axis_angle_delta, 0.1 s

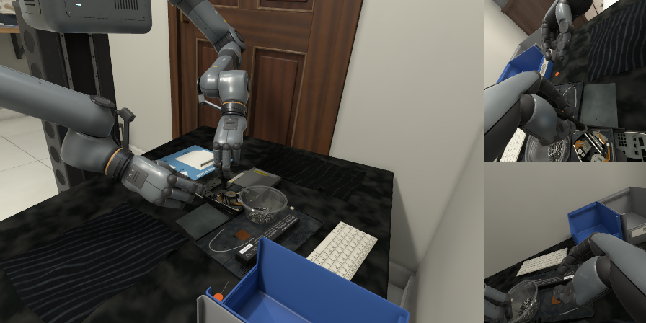R 518 -95 643, 30 81 -50, 94 -35 0, 8, tips 17 29 123, 25 64 125, 6 44 75, -13 40 67. L 482 44 616, 5 1 -100, -53 85 -2, 7, tips 16 -34 123, 24 -57 124, 6 -59 124, -14 -43 56. Base. Camera 883 -468 960, -50 74 -44, 81 59 7

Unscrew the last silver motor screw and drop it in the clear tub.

right position: 0.0 0.0 0.0; gripper: 0.8; thumb: -0.1 0.0 0.0; index: 0.0 0.0 0.0; middle: 0.0 0.0 0.0; ring: 0.0 0.0 0.0
left position: 0.1 0.1 -0.1; rotation: 0.00 -0.04 1.00 25.8; gripper: 0.0; thumb: 0.6 -3.5 -1.7; index: -0.1 1.8 -0.8; middle: 0.0 2.0 -1.2; ring: 0.0 0.0 0.0
base: 0.0 0.0 0.0
